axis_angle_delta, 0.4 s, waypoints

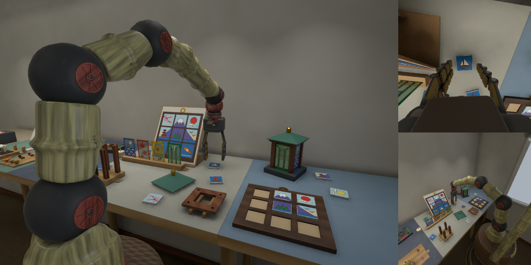R 660 -142 878, 1 0 -100, 3 -100 0, 66. Base. Camera -219 -323 1210, 93 27 -24, 27 -96 -2

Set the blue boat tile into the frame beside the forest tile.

position: 0.1 0.0 -2.1; rotation: 0.01 0.09 1.00 1.5
base: 0.0 0.0 0.0
